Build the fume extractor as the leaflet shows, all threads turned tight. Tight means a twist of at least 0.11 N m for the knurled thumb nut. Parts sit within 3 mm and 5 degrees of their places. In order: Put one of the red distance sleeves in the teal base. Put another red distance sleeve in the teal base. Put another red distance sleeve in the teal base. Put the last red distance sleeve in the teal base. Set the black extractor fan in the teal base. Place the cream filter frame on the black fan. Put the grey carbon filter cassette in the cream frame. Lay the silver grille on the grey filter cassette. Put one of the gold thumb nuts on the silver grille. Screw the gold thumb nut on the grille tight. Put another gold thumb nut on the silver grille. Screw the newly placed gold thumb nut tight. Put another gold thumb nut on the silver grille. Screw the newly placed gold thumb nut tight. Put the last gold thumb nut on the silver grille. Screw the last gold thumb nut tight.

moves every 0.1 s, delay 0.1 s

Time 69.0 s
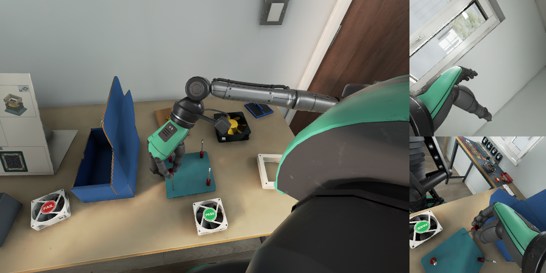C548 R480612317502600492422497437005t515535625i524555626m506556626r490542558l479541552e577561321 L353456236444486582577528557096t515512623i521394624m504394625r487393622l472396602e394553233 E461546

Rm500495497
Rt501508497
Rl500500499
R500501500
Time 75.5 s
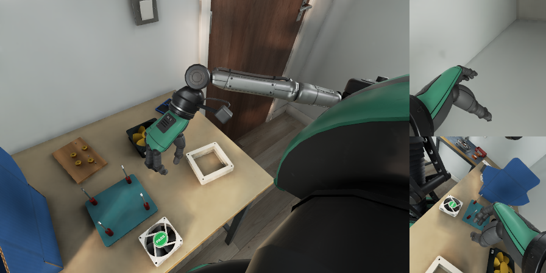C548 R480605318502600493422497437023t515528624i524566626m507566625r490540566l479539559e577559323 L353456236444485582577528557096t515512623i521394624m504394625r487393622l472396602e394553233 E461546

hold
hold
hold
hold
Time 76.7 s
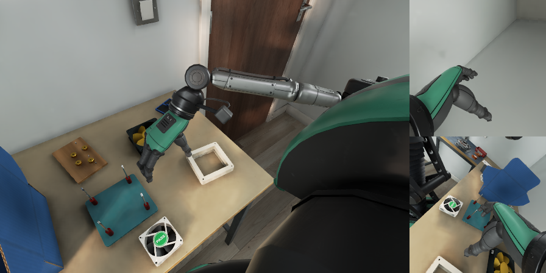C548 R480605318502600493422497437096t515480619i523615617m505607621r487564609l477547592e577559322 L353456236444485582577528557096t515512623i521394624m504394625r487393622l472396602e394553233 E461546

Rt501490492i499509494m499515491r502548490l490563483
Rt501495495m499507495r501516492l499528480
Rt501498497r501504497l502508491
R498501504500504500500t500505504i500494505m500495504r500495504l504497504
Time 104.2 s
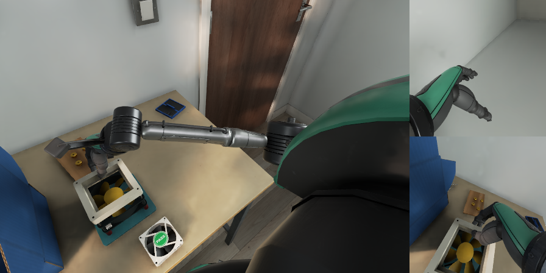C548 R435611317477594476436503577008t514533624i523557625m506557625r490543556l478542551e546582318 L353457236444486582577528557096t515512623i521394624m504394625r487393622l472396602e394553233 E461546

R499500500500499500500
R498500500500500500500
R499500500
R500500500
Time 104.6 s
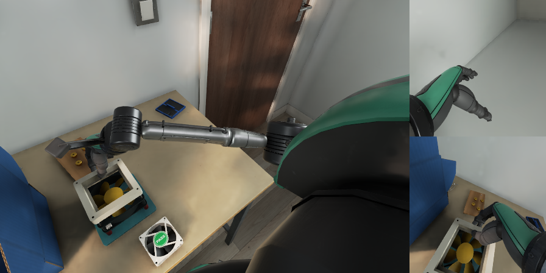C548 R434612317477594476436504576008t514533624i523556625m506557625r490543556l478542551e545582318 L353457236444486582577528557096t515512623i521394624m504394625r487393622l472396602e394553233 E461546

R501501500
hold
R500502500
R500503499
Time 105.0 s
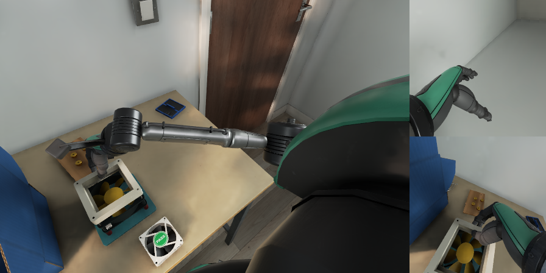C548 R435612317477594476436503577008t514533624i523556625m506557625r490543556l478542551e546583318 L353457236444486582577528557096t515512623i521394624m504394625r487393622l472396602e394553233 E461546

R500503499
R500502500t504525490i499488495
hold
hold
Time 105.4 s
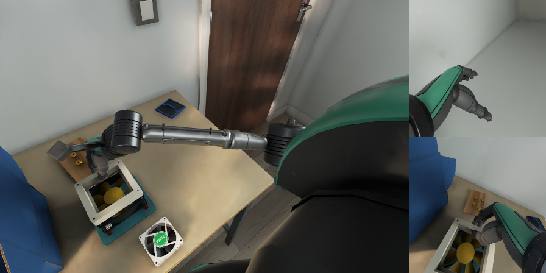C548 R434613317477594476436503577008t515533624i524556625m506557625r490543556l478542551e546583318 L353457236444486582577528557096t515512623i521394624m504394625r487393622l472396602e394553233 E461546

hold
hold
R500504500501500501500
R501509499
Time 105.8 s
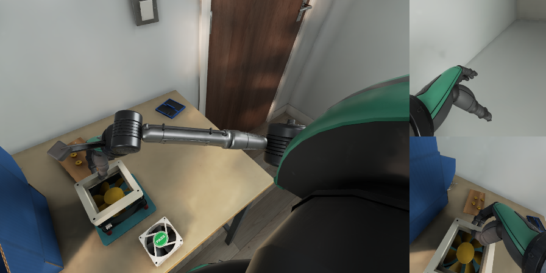C548 R434613317477594476436503577008t515533624i524556625m506557625r490543556l478542551e546583318 L353457236444486582577528557096t515512623i521394624m504394625r487393622l472396602e394553233 E461546

R501512499501500501500
R501514499
R501514499
R501513499500500499500
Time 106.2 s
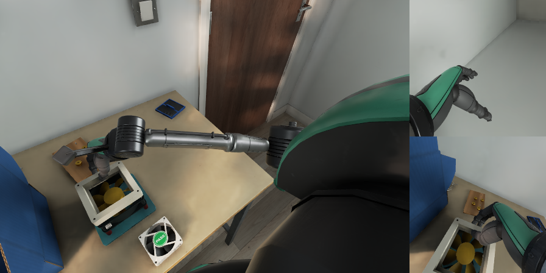C548 R434615317474594478436500577008t516533624i524556625m506557625r490543556l478542551e546584318 L353456236444485582577528557096t515512623i521394624m504394625r487393622l472396602e394554233 E461546

hold
hold
R500509500
R500505500
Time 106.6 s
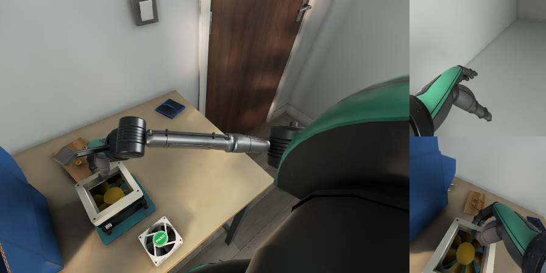C548 R434615317473594478436499577008t516533624i524556625m506557625r490543556l478542551e547584317 L353457236444485582577528557096t515512623i521394624m504394625r487393622l472396602e394554233 E461546

R500502500
R500498499
hold
hold
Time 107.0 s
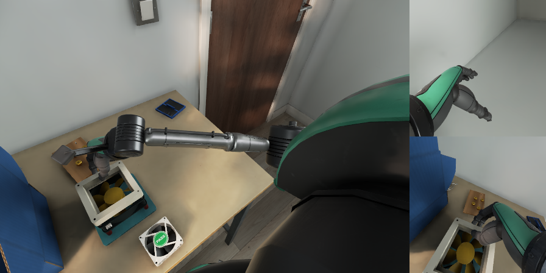C548 R435614317475594478436501577008t515533624i524556625m506557625r490543556l478542551e547584317 L353457236444486582577528557096t515512623i521394624m504394625r487393622l472396602e394553233 E461546

R500499500
hold
R500499500
hold
R500500500
R500504500501500500500
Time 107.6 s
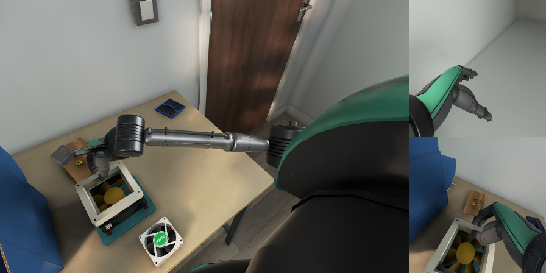C548 R435614317475594478436501577008t515533624i524556625m506557625r490543556l478542551e547584317 L353457236444486582577528557096t515512623i521394624m504394625r487393622l472396602e394553233 E461546

R500508500502500501500e503500500
R501510500m499488494
R501509500
R500506500
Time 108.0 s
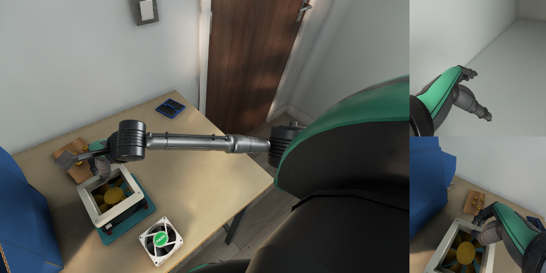C548 R435617317474594480436499577008t515533624i524556625m506557625r490543556l478542551e548584317 L353457236444486582577528557096t515512623i521394624m504394625r487393622l472396602e394553233 E461546

hold
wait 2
Rt502519494i498491497m499491496
Rt501506498i499497499m500497499
Rt500499500i500501500m500501500
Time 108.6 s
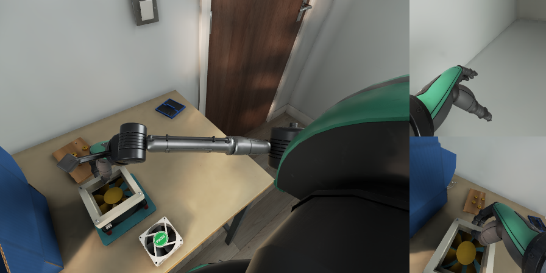C548 R435618317474594480436499577009t515533624i525557625m506557625r490543556l478542551e548584317 L353457236444486582577528557096t515512623i521394624m504394625r487393622l472396602e394553233 E461546

Rt500499500i500501500m500501500
Rt500499500i500502500m500502500
Rt500498500i500502500m500502500
Rt500495500i500506500m500506500r500499501l500499501
Rt500496500i500506500r500499504l500500503
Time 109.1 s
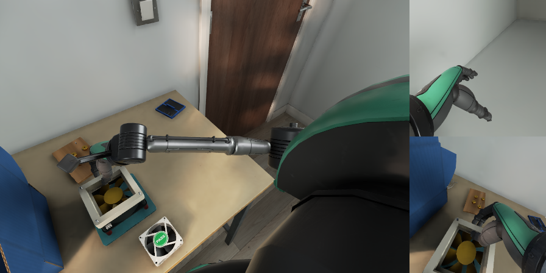C548 R435618317474594480436499577015t515530624i525560625m507560625r490543556l478542551e548584317 L353457236444486582577528557096t515512623i521394624m504394625r487393622l472396602e394553233 E461546

Rt500499500m500504500l500499503
Ri499502500r500499507l501498506
Rr500499505
Rr500499505l500500503
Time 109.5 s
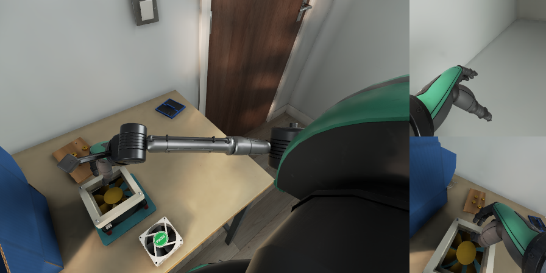C548 R435618317474594480436499577022t515528624i524565625m507565625r490541563l478539557e548584317 L353457236444486582577528557096t515512623i521394624m504394625r487393622l472396602e394553233 E461546

Rr500500502l500500502
hold
R500498500r500500501
R500492500
R500484500l501500500
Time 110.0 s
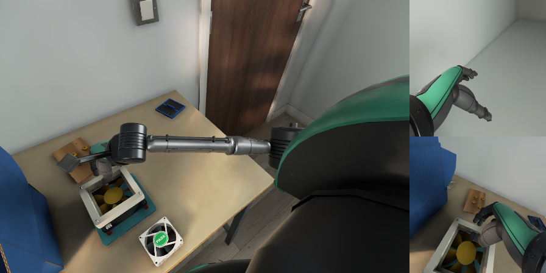C548 R435618317474594480436499577022t515528624i524565625m507565625r490540566l478539559e548584317 L353457236444486582577528557096t515512623i521394624m504394625r487393622l472396602e394553233 E461546

R500478500
R500476500
R500479500
R500483500
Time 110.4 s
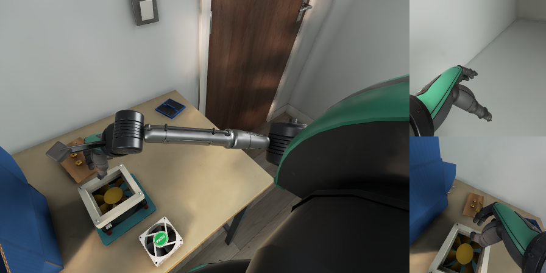C548 R435609317474594480436499577022t515528624i524565625m507565625r490540566l479539559e547583318 L353457236444485582577528557096t515512623i521394624m504394625r487393622l472396602e394553233 E461546

R500490500
hold
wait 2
Rt499499501i500502501
Rt499491502i499512502m499492494
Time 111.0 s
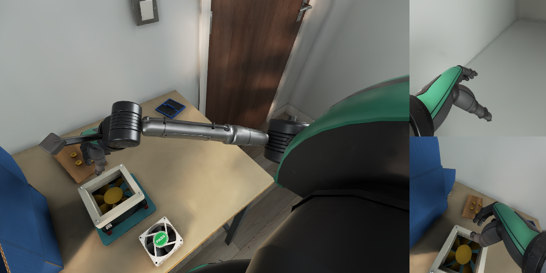C548 R435606317474594480436499577022t515528624i524565625m507565625r490540566l479539559e546581319 L353457236444486582577528557096t515512623i521394624m504394625r487393622l472396602e394553233 E461546

Rt500477502i497526502m498481477
Rt500467499i493533498m499480461
Rt501470497i494526496m499490460
hold
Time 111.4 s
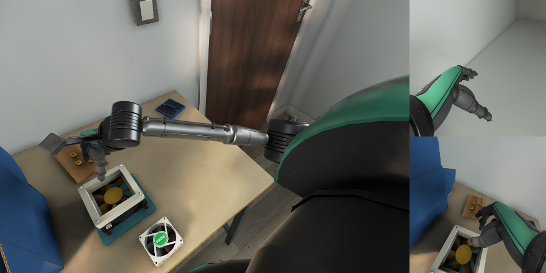C548 R435606317474594480436499577048t515506627i521591628m505546600r490540566l479539559e546581319 L353457236444486582577528557096t515512623i521394624m504394625r487393622l472396602e394553233 E461546

Ri497505498m501499492
Rm501500497
hold
hold
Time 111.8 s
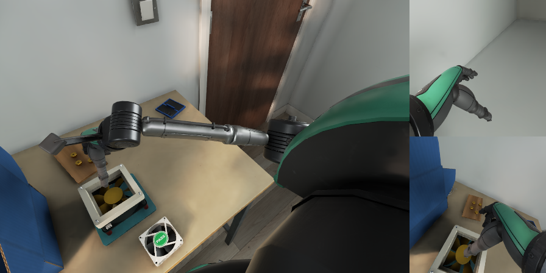C548 R435606317474594480436499577070t516488623i515604624m506543576r490540566l479539559e546581319 L353457236444486582577528557096t515512623i521394624m504394625r487393622l472396602e394553233 E461546

Rm500500499
Rt500502501i500499500
R503501507500503500500t500511502i500494501
R507504517500507501500t500515501i500489500
R511509531500512501500
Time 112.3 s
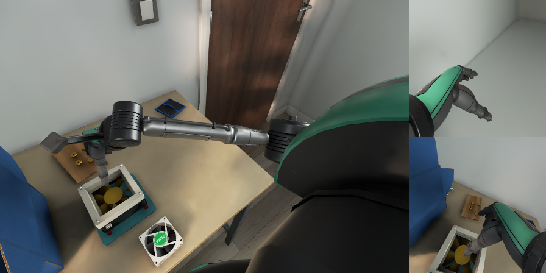C548 R435606319473594481438499578061t515494625i515596627m506544574r490540566l479539559e546581319 L353457236444486582577528557096t515512623i521394624m504394625r487393622l472396602e394553233 E461546

R515512542500516501500i500495498e514496500
R518514549500519500500t500503497i500494490e513496501
R519514552500520501500t500507491i501489482e511498500
R518515552500520501500t500511483i501490484e507500499
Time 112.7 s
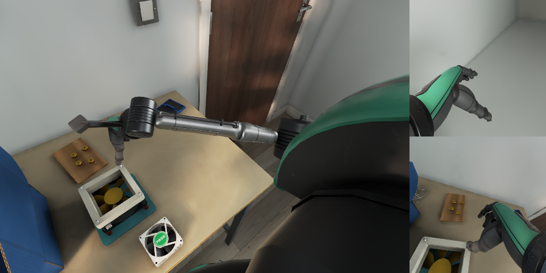C548 R441612336469594487458499591044t516505623i515584620m506544574r490540566l479539559e551580319 L353457236444485582577528557096t515512623i521394624m504394625r487393622l472396602e394553233 E461546

R518514552500521501500t500509485i501491492
R518514552500521500500t500509491i501490499
R518515552500521500500t501510497i501488500
R518515551500520501500t501511499i501493500
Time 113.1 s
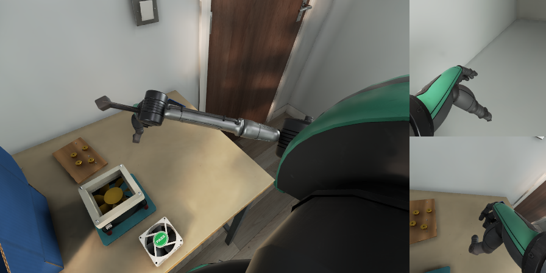C548 R448618358465594496486499599024t516518607i517570608m506544574r490540566l479539559e553581319 L353457236444486582577528557096t515512623i521394624m504394625r487393622l472396602e394553233 E461546

R518515552500520501500t501509500i501495500
R518515551500520501500t501506500i501497500e487499503
R517514551501521501500i500499500e483498504
R517513552501521500500t500498498i501495498m500500499r500500499
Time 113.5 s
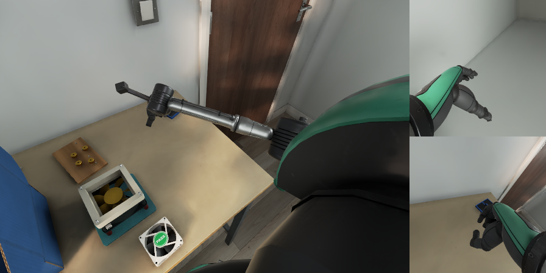C548 R456624380464593505514500599009t517529607i518564608m506544574r490540566l479539559e549581319 L353457236444486582577528557096t515512623i521394624m504394625r487393622l472396602e394554233 E461546

R517514551500520500500t500498500i500499500m500499500r500500499
R517514550500520501500t500499500i500499500m500500501
R516513549501520501500t500506498i500495498m500500499r500500498l500500499
R513511541501517500500t500502500i500501500m500501500r500500501l500500501
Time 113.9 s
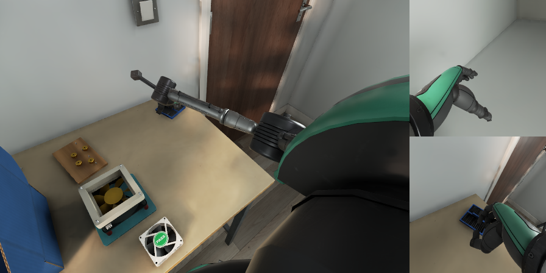C548 R463630402466593515542500591009t518528606i518562608m506543574r490540566l479539559e539580321 L353457236444486582577528557096t515512623i521394624m504394625r487393622l472396602e394554233 E461546

R510507531501512500500t500503499i500498499r500500501l500500501
R506504518500507500500t500500501i499503501m500500501
R502501508
hold
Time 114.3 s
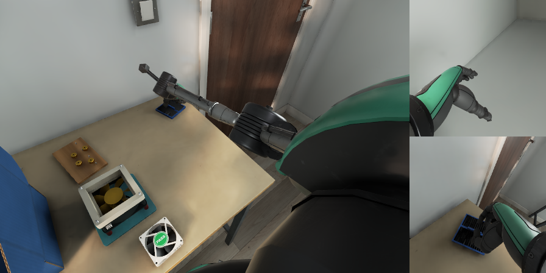C548 R467633413469593520555501583006t518532606i518561607m506544574r490540566l479539560e528576322 L353457236444486582577528557096t515512623i521394624m504394625r487393622l472396602e394554233 E461546

R499499500501500500500
hold
hold
R500501499
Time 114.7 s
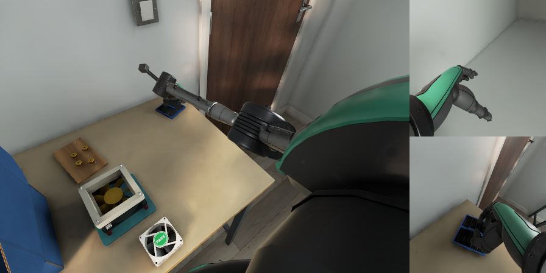C548 R467633414469593521556500583006t518532606i518562608m506544574r490540566l479539560e527576322 L353457236444486582577528557096t515512623i521394624m504394625r487393622l472396602e394554233 E461546

R499507499
R498515500500501500500
R498518500
R499516500
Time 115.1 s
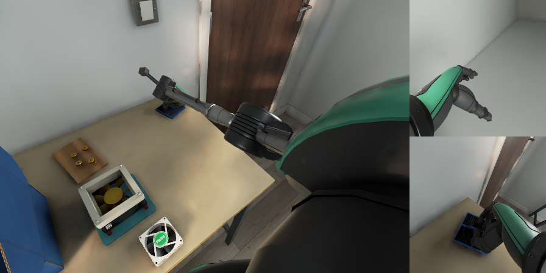C548 R466637414469593521556500583006t518532606i518563608m506544574r490540566l479539560e526576322 L353457236444486582577528557096t515512623i521394624m504394625r487393622l472396602e394554233 E461546

R500510500
hold
hold
hold
hold
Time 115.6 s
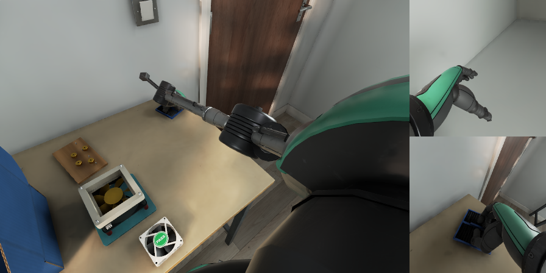C548 R466641414469593521556500583006t518532606i518563608m506544574r490540566l479539560e523576321 L353457236444486582577528557096t515512623i521394624m504394625r487393622l472396602e394554233 E461546

R501501500499500501500t500502500i500498500
R501501501t500505500i501495500
R501501501
Ri501495500
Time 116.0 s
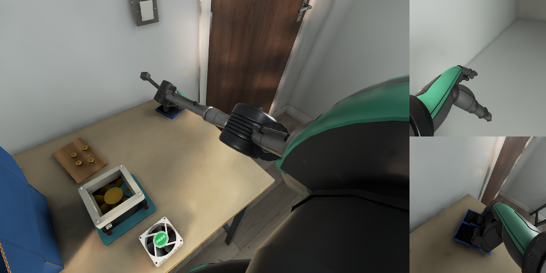C548 R466641414468593520556501583002t518535606i518559608m506543574r490540566l479539560e523576321 L353457236444486582577528557096t515512623i521394624m504394625r487393622l472396602e394554233 E461546

Ri500495500
Ri500495500
Rt500502500i500495500
Rt500499499i500499499l500500499
Rt501502498i501497498m500500498r500500498l500500498
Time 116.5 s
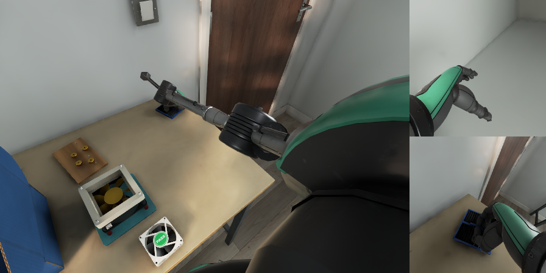C548 R466641414468593520556501583000t518537606i519554608m506543574r490540566l479539560e523576321 L353457236444485582577528557096t515512623i521394624m504394625r487393622l472396602e394554233 E461546

Rt501506496i501495496m500500497r500500497l501500497
Rt500504498i500497498m500500497r500500497
Rt500503499i500498499m500500497r500500497l501501497
R500498499m500500497r500500497
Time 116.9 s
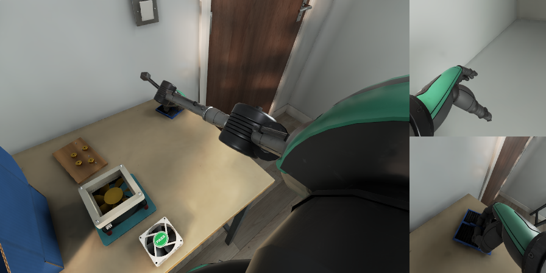C548 R466641414468593520556501583000t518537605i519553607m506544571r490540563l479539557e523576321 L353457236444486582577528557096t515512623i521394624m504394625r487393622l472396602e394554233 E461546

R500488499m500500497r500500497l500500498
R500477499500499500500m500500497r500501497l500500498
R498470492500496500500e523502505
R496469481500493500500m500501498l500501499e531504503
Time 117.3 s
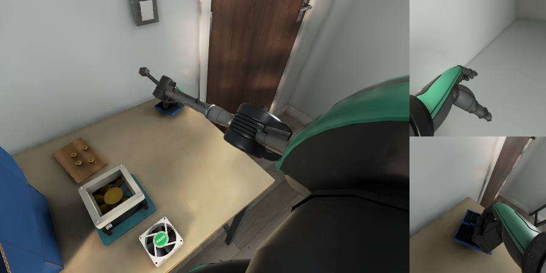C548 R466635413468593520556501583000t518537605i519554607m506544567r490541559l479540554e525576322 L353457236444486582577528557096t515512623i521394624m504394625r487393622l472396602e394554233 E461546

R493471467500489500500i501497498m500501498r500501499l500501499
R491473456500485500500t500504499i501496498m500501498r500501498l500501499
R489475450500482500500i501495498m500500498l500501498
R488475449499481500500t501505498i501494497m500500498r499501498
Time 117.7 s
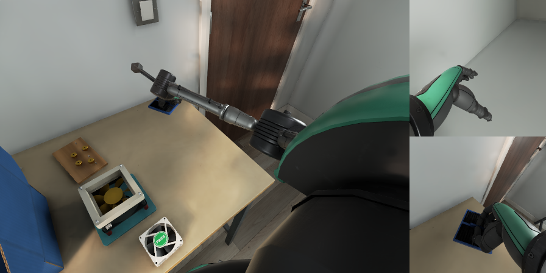C548 R463624399466593515541500591000t518537605i519554607m507545565r490542558l478541553e539579321 L353457236444485582577528557096t515512623i521394624m504394625r487393622l472396602e394554233 E461546

R488478448499481500500t501506497
R488481447499481500500t501507497i501493496e525498498
R488484446499481500500
R487487445499480500500i501492496
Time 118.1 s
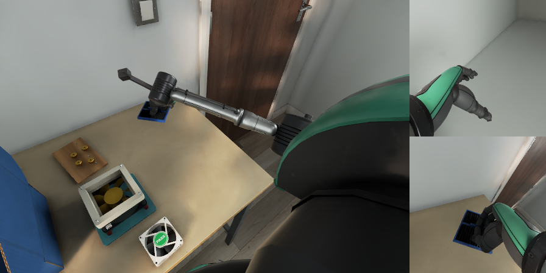C548 R458615377463593505516500599000t518537606i519553608m507545563r490542556l478542551e551580320 L353457236444485582577528557096t515512623i521394624m504394625r487393622l472396602e394554233 E461546

R487491445499480501500
R487494444499480501500
R486495444500480500500
R486495444500480500500e506499499
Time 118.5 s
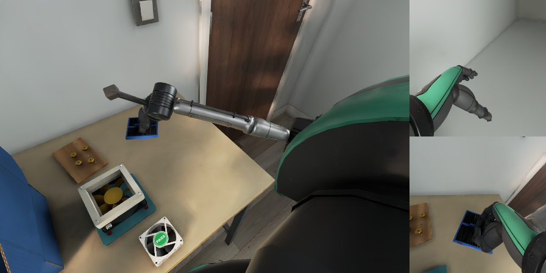C548 R453611354463593495488501599000t517537606i519553608m507545563r490542556l478542551e558580318 L353457236444485582577528557096t515512623i521394624m504394625r487393622l472396602e394553233 E461546

R487497444499480500500
R487498445499480500500
R486499444499480500500
R486499445500480500500t501505497i501495496r500501499
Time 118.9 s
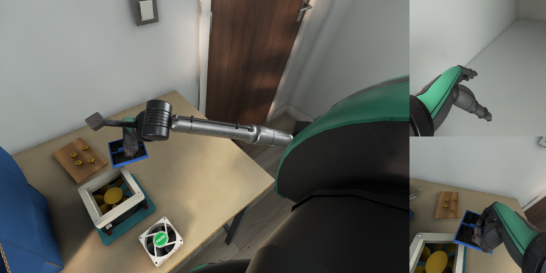C548 R448610330466593485461501592000t517537606i519553608m507545563r490542556l478542551e559581317 L353457236444486582577528557096t515512623i521394624m504394625r487393622l472396602e394553233 E461546

R487500447500481500500t501503499i501497498r500501500
R489500451499482500500m500500501r500500501
R492505465499487500500l501500501
R496510481500493501500i500496497
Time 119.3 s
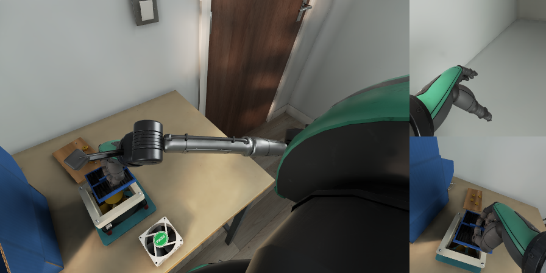C548 R443610309471593476438501579000t518537606i519553608m507545564r490543557l478542551e556584315 L353457236444486582577528557096t515512623i521394624m504394625r487393622l472396602e394553233 E461546

R499509493m500500501
Rr500500501
Rl500499501
hold
hold
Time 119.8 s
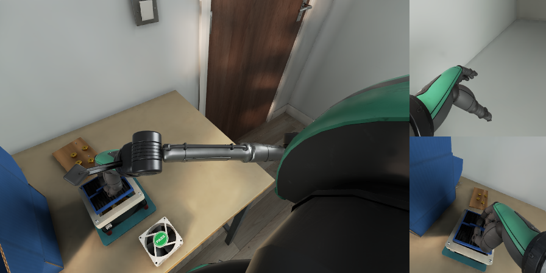C548 R442613306471592475436500576000t518537606i519553608m507545565r490543558l478541553e555585314 L353457236444486582577528557096t515512623i521394624m504394625r487393622l472396602e394553233 E461546

R500505501501502501500e502499500
R501509501502503502500
R502507500502503501500
R501503499
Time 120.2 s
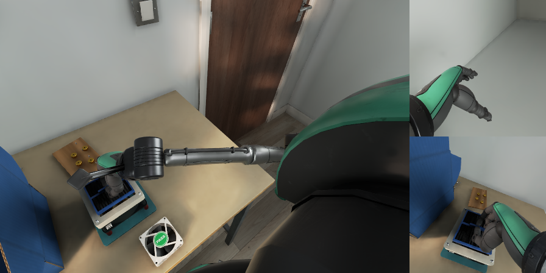C548 R442616306469592477438498578000t518537606i519553608m507545565r490543558l478541553e556585314 L353457236444486582577528557096t515512623i521394624m504394625r487393622l472396602e394554233 E461546

hold
hold
hold
R500500500500500501500
R500500500500499502500
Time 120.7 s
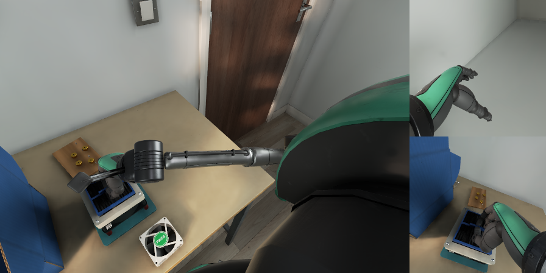C548 R442616306469593478438498579000t518537606i519553608m507545565r490543558l478541553e556586313 L353457236444486582577528557096t515512623i521394624m504394625r487393622l472396602e394554233 E461546

R501501500
R500501500
R499501500
R499501499500501500500
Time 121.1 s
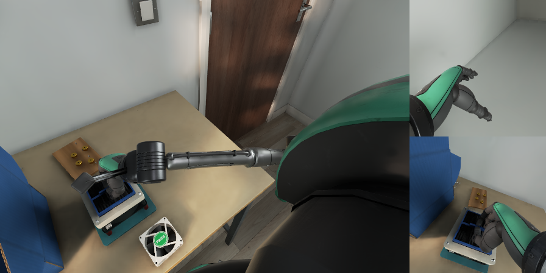C548 R442617306468592478438497578000t518537606i519553608m507545565r490543558l478541553e557586313 L353457236444486582577528557096t515512623i521394624m504394625r487393622l472396602e394554233 E461546

hold
R501500498500500500500
R502500499
R502501500
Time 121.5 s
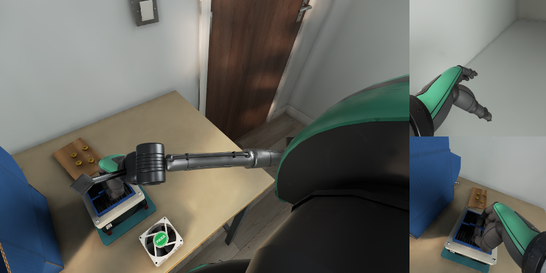C548 R442617306468592478438497579000t518537606i519553608m507545565r490543558l478541553e557586312 L353457236444486582577528557096t515512623i521394624m504394625r487393622l472396602e394554233 E461546

hold
R500500501
R499500501
R499500501
